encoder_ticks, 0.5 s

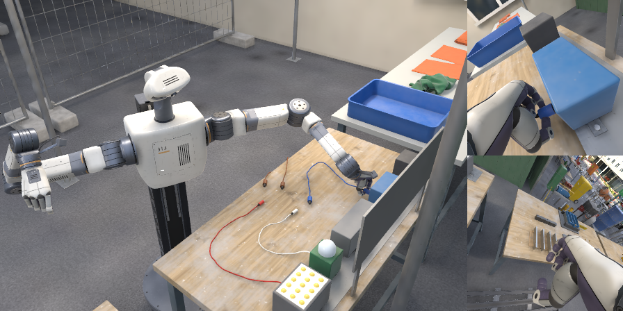R joints -54 79 108 120 99 -105 20, 317 -460 352, 0 0 -100, 100 0 0, 20, tips 17 22 106, 17 71 108, 6 44 75, -10 40 66, -22 39 59. L joints 96 85 -115 81 -126 79 -58, 422 727 35, 16 8 -98, 40 -92 -1, 4, tips 17 -33 106, 18 -60 109, 6 -45 63, -10 -43 56, -22 -42 51. Torso joints 673. Base. Camera 1457 -327 1221, -75 33 -57, 42 91 -3
1439,2943,3274,3414,3174,855,2275,20,17,22,106,17,71,108,6,44,75,-10,40,66,-22,39,59,3144,3016,741,2967,614,2949,1390,4,17,-33,106,18,-60,109,6,-45,63,-10,-43,56,-22,-42,51,673,0,0,2048

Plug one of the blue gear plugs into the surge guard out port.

1439,2945,3274,3414,3173,856,2276,20,17,22,106,17,71,108,6,44,75,-10,41,66,-22,39,59,3141,3011,741,2957,617,2944,1386,0,20,-54,93,26,-29,83,6,-45,62,-10,-42,56,-21,-41,51,673,0,0,2048
